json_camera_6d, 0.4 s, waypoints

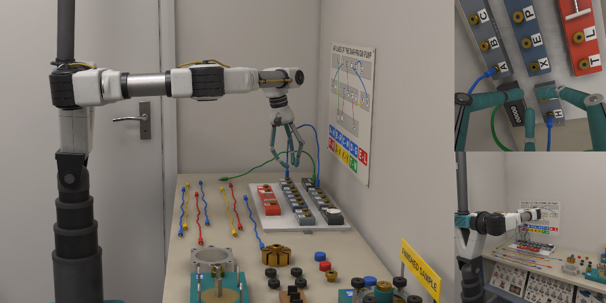R 217 40 2031, 23 94 26, -70 -3 71, 23, tips 0 -17 199, 15 9 200, -18 9 200. Base. Camera 583, 0 -98 -21
{"arm": {"position": [0.217, 0.040, 2.031], "rotation": [-0.679, 0.346, -0.648, -0.699, -0.032, 0.715], "gripper": 0.023, "thumb": [0.000, -0.017, 0.199], "index": [0.015, 0.009, 0.200], "middle": [-0.018, 0.009, 0.200]}, "base": [0.000, 0.000, 0.000]}

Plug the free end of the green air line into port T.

{"arm": {"position": [0.155, 0.009, 2.017], "rotation": [-0.312, 0.310, -0.898, -0.940, 0.039, 0.340], "gripper": 0.021, "thumb": [0.000, -0.017, 0.199], "index": [0.015, 0.009, 0.199], "middle": [-0.015, 0.008, 0.200]}, "base": [0.000, 0.000, 0.000]}
